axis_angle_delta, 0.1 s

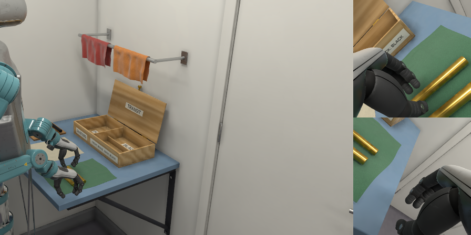R 261 -134 850, 10 0 -100, 99 9 10, 31, tips 16 26 123, 21 70 125, 4 74 124. L 320 81 853, 3 0 -100, -98 -19 -3, 24, tips 15 -28 124, 21 -66 125, 4 -67 125. Base. Camera -52 -1382 1675, 49 80 -36, 87 -49 9

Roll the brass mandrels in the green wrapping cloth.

right position: 0.1 1.6 0.0; rotation: 0.05 0.31 0.95 3.2; gripper: 1.8; thumb: 0.1 1.5 -0.3; index: 0.0 -1.1 -0.2; middle: 0.0 -0.8 -0.1
left position: -1.7 1.4 0.2; rotation: 0.14 0.88 -0.45 1.1; gripper: 2.4; thumb: 0.0 0.0 0.0; index: 0.0 0.0 0.0; middle: 0.0 0.0 0.0
base: 0.0 0.0 0.0
